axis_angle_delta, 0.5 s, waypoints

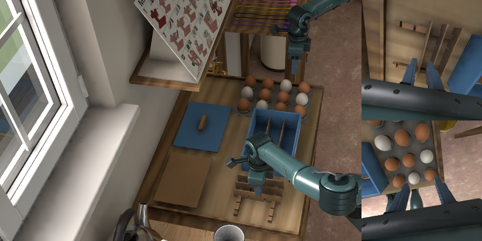R 384 -341 171, 0 0 -100, -18 -98 0, 53. L 516 131 76, 0 0 -100, -19 -98 0, 22. Base. Camera 513 1111 1428, 15 -68 -72, -99 -10 -11

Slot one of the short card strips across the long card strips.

left position: 0.0 -0.1 -3.9; rotation: 0.73 0.14 0.67 0.2
